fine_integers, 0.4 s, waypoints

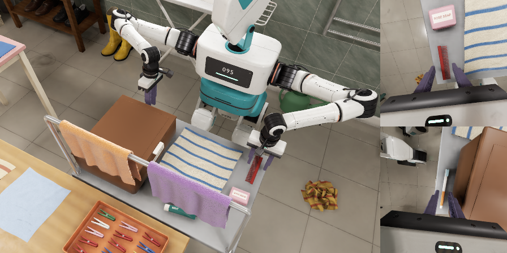R 310 -287 59, 14 0 -99, 99 0 14, 30. L 380 251 54, 0 0 -100, 0 -100 0, 55. Base. Camera 1050 234 1066, -56 -24 -79, -44 90 4
31014,-28686,5876,21538,21432,1494,2972,38040,25130,5443,-31410,22,49,5526,0,0,0

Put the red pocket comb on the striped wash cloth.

31381,-28622,2370,21528,21441,1505,2972,38173,24985,2137,-31411,16,20,5224,-17,-1,0
